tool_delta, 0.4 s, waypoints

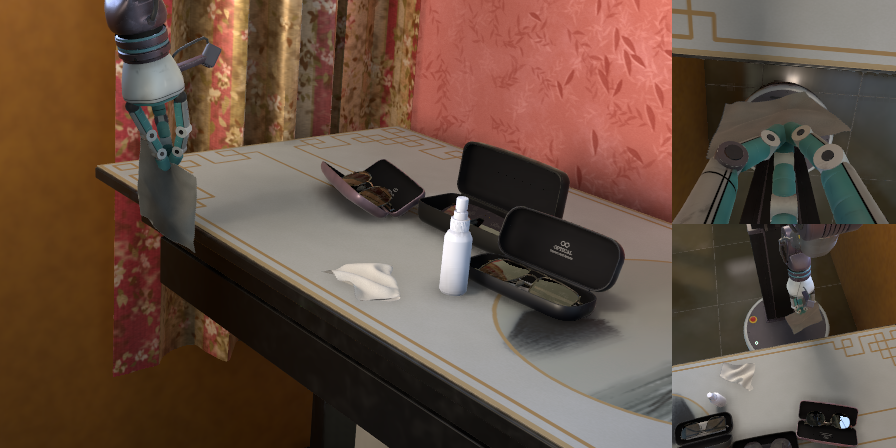R -180 348 1193, 19 97 17, 21 12 -97, 0, tips 0 -4 124, 4 2 126, -6 4 129. Camera 460, 2 34 94, 100 -6 0

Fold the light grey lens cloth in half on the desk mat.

R500500500500500500527t500516490i478487482m528483481
